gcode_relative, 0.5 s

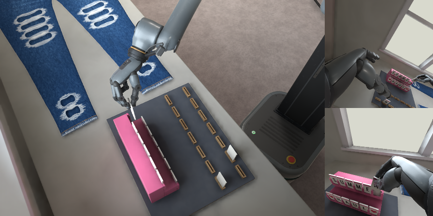R 720 -385 225, 33 49 -81, 92 -37 15, 0, tips 17 37 123, 24 54 124, 6 51 124, -13 41 57. L 528 152 398, 23 -85 -47, -96 -26 0, 96, tips 17 13 122, 29 -106 124, 6 -107 125, -18 -107 121. Camera 950 14 946, -34 -37 -86, -69 72 -4

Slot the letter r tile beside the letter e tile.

T1 G91 G1 X10.6 Y-8.6 Z-5.3 A0.1 B0.0 C0.2 S0.0
T1 M100 (ring) -0.1 1.0 -1.3
